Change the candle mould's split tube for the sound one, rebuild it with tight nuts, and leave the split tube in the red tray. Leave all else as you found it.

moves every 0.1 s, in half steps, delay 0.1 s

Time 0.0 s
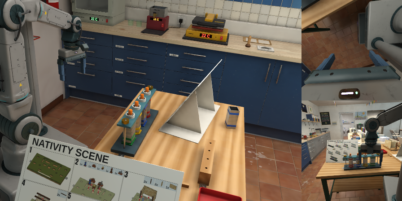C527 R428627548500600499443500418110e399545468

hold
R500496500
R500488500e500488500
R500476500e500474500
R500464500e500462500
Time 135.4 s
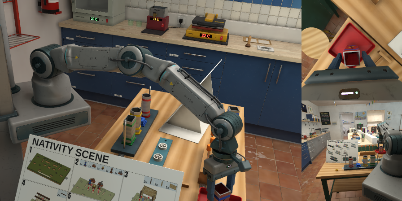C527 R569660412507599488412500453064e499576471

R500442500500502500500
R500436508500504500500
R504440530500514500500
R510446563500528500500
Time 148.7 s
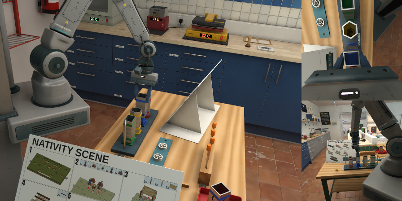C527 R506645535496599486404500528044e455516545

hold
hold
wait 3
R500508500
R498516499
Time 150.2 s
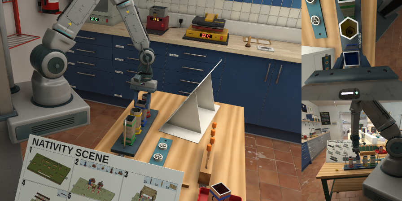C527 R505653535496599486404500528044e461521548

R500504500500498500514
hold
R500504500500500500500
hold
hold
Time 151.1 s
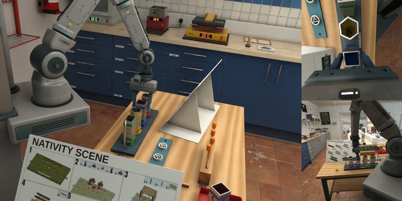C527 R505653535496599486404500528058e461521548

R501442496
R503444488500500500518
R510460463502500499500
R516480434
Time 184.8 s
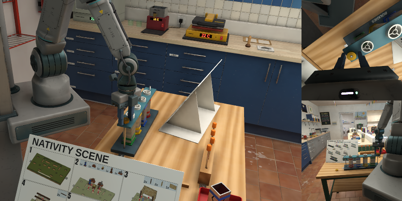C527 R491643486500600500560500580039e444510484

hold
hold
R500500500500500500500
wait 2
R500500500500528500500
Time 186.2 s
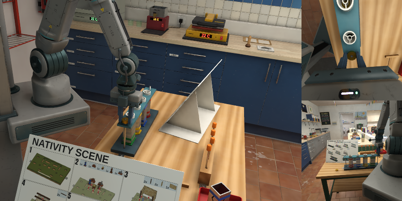C527 R491643485500600500586500450027e447509495

R502500501501622498500
R502500501501622498500
R502500501501622498500
R502500501501622498500
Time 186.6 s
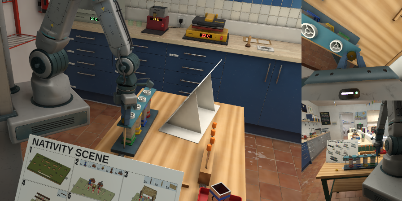C527 R491644485500600500525500403027e449508499

R502500501501622498500
R502500501501622498500
R502500501501622498500
R502500499501622498500e506500516
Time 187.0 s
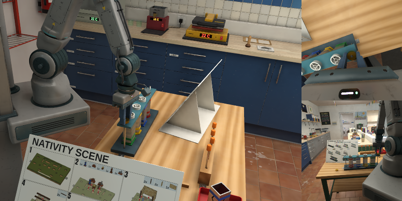C527 R491644486499600500440499420027e451509505

R502500499501622498500
R502500499501622498500
R502500499501622498500
R502500499501622498500
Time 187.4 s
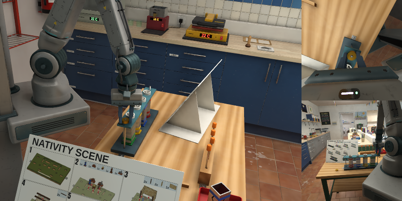C527 R491644486499600500400499508027e453509511

R501500498501622498500
R500500500501622498500
R500500500501622498500
R500500500501622498500
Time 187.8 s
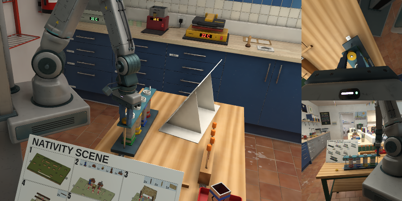C527 R491644485499600500435500576027e455510515

R500500500501622498500
R500500500500622500500
R500500500502622501500
R500500500502594501500
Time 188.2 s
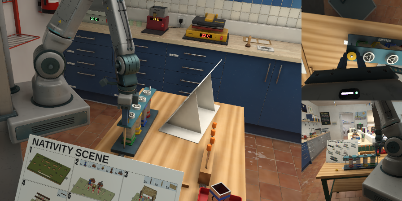C527 R491644485500600500530500595027e459513526

R500500500500546500500e506504510
hold
hold
hold
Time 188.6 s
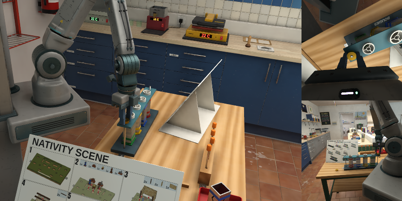C527 R491644485500600500559500581027e460514527

R500500500500500500512
hold
hold
hold
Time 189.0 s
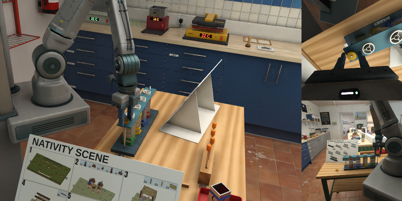C527 R491644485500600500559500581039e460514527

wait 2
R500500500500474500500
R500500500500426500500
R500500500500392500500
R500500500500380500500
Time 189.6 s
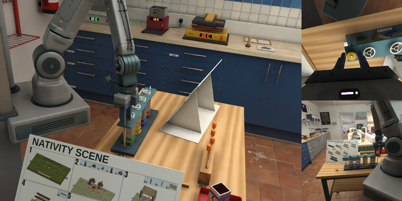C527 R491644485500600500528500596039e459513525

R500500500500380500500
R500498500500380500500
R500498500498380499500
R500500500498380499500
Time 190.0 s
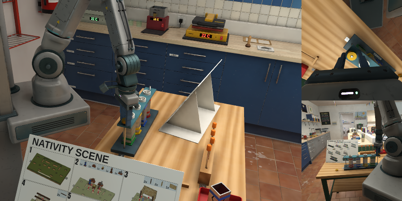C527 R491644485500600500434500575039e455510515

R500500500500380500500
R500500500500380500500
R500500500500380500500
R500500500500380500500
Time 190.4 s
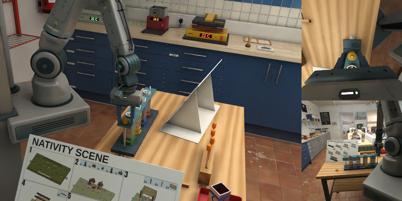C527 R491644485500600500400500508039e453509511

R500500500500380500500
R500500500500380500500
R500500500498380499500
R500498500498380499500
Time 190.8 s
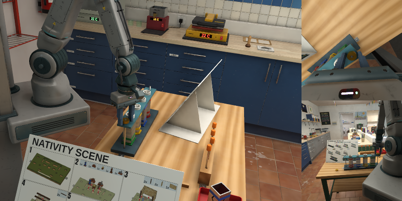C527 R491644485500600500439500420039e451509504

R500500500500380500500
R500500500499380502500
R500500500498380499500e489502472
R500500500498380499500
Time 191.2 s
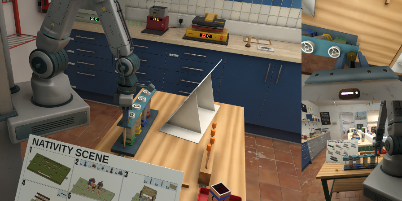C527 R491644485500600500513500401039e450508500

R498500499500380500500
R500500500499380502500
R500500500498380499500
R500500500498380499500
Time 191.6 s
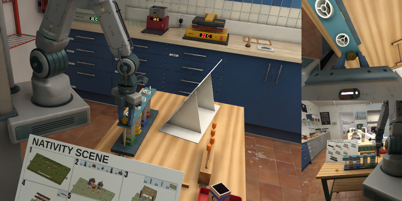C527 R491644485500600500585500447039e448509495

R500500500500380500500
R500500500500380500500
R500500500500408500500
R498500501500454500500
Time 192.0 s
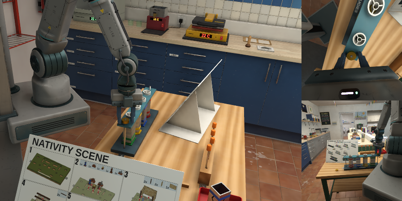C527 R491644486500600500595500530039e446509489

R500500500500488500461
hold
hold
hold
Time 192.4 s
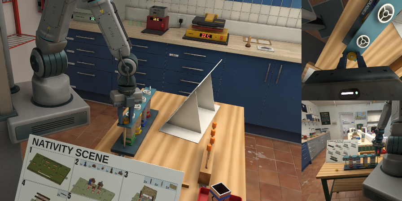C527 R491644486500600500591500541029e445510488

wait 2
R500500500500526500500
R500500500500572500500
R500500500500604500500
R500500500500616500500
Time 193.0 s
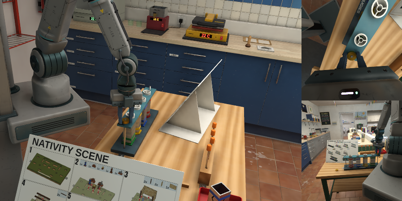C527 R491644486500600500600500508029e446509491

R500500500500618500500
R500500500502618499500
R502500501502618499500
R502500501500618500500
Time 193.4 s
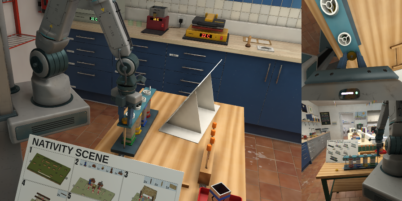C527 R491644486500600500571500429029e448509496

R502500501500616500500
R502500501500616500500
R502500501502618501500
R502500501502618499500e506500514
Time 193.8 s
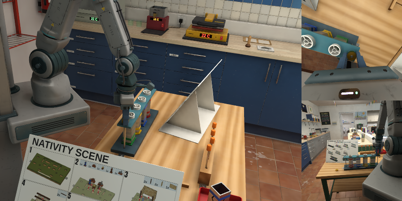C527 R491644485500600500503500400028e450509501

R502500501502618499500
R502500501502618499500
R502500501502618501500
R502500501502616501500
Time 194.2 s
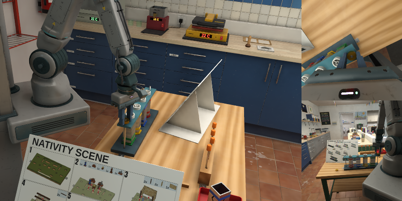C527 R491644485500600500419500442028e452509506

R502500501501616498500
R502500501501618498500
R502500501501618498500
R502500501502618499500
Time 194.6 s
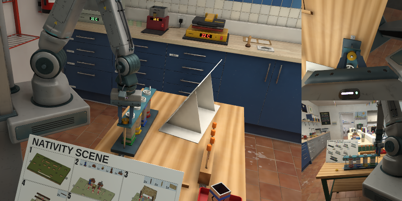C527 R491644485500600500401500513028e453509510

R502500501502618499500
R502500501500618500500
R502500499500616500500e511508528
R502500501500616500500
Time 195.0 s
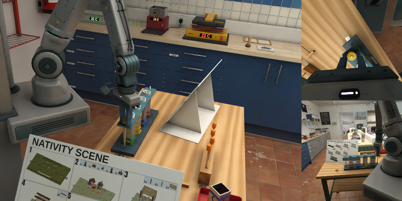C527 R491644485500600500455500590028e456511518

R502502501502618501500
R502502501502618501500
R502502501500592500500
R502502501500546500500
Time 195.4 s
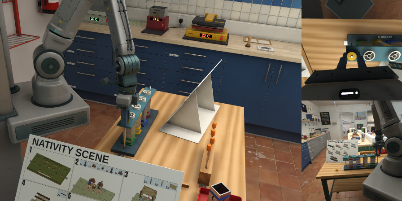C527 R491644485500600500529500596028e459513524

hold
hold
hold
R499500502500498500512
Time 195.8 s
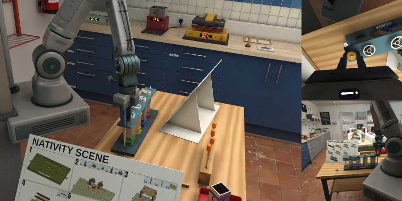C527 R491644485500600500548500588027e460514526

hold
hold
R498502499
R498490499
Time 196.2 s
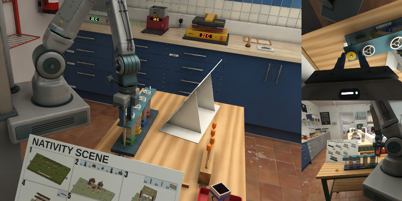C527 R491644485500600499548500588039e460513526

R498466499
R503454513500486500500
R507462535500462500500
R513476559500432500503
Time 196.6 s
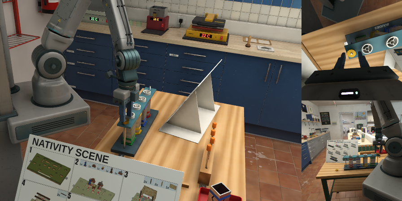C527 R491638486500600500544500590039e454511527

R515488581500406500500
R516496594500392500500
R519500598500386500500
R520502601500386500500
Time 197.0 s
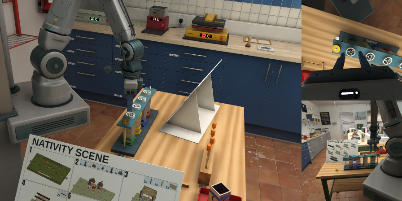C527 R494635504500600500473500596042e445507528

R518502600500388500500
R516500600500388500500
R517500598500388500500
R519502598500388500500
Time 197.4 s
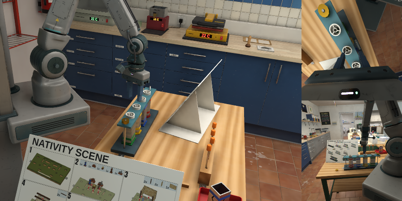C527 R498635523500600499415500553042e444507531

R519502598500388500500
R517502598502388501500
R517500598502386501500
R517500598500386500500
